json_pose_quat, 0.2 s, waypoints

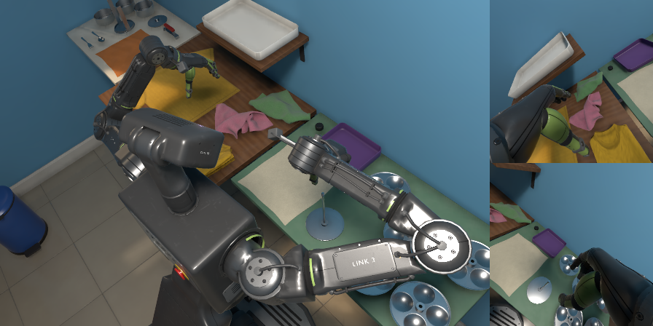R 353 -91 317, -4 12 -99, 99 10 -2, 36, tips 15 11 124, 16 81 125, 6 44 75, -10 40 66, -21 39 59. L 377 429 318, 0 0 -100, -100 0 0, 96, tips 15 12 123, 21 -106 124, 4 -106 125, -13 -107 122, -28 -104 102. Base. Camera -121 -529 1182, 33 55 -77, 72 -67 -18
{"right": {"position": [0.353, -0.091, 0.317], "rotation": [0.053, -0.669, -0.741, -0.031], "gripper": 0.036, "thumb": [0.015, 0.011, 0.124], "index": [0.016, 0.081, 0.125], "middle": [0.006, 0.044, 0.075], "ring": [-0.010, 0.040, 0.066], "little": [-0.021, 0.039, 0.059]}, "left": {"position": [0.377, 0.429, 0.318], "rotation": [0.001, 0.707, -0.707, 0.000], "gripper": 0.096, "thumb": [0.015, 0.012, 0.123], "index": [0.021, -0.106, 0.124], "middle": [0.004, -0.106, 0.125], "ring": [-0.013, -0.107, 0.122], "little": [-0.028, -0.104, 0.102]}, "base": [0.000, 0.000, 0.000]}

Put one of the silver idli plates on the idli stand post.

{"right": {"position": [0.349, -0.122, 0.277], "rotation": [0.083, -0.644, -0.759, -0.048], "gripper": 0.028, "thumb": [0.016, 0.021, 0.123], "index": [0.016, 0.072, 0.124], "middle": [0.006, 0.044, 0.073], "little": [-0.021, 0.039, 0.058]}, "left": {"position": [0.377, 0.430, 0.318]}}
